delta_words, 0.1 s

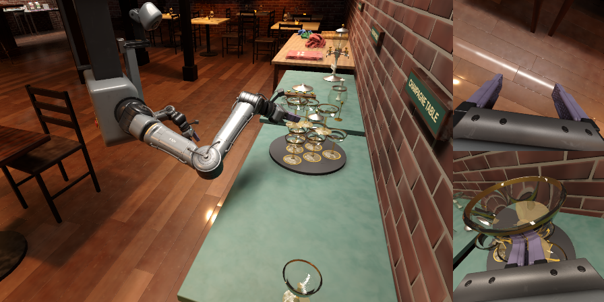R 294 499 1063, 90 39 18, 19 0 -98, 9. L -216 920 1579, 49 87 -1, -7 2 -100, 94. Base. Camera 1450, -1 53 85, 100 1 0

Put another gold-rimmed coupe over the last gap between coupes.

R right 11 down 6 away 2 tipaway 0 close 9 L right 0 B500500500
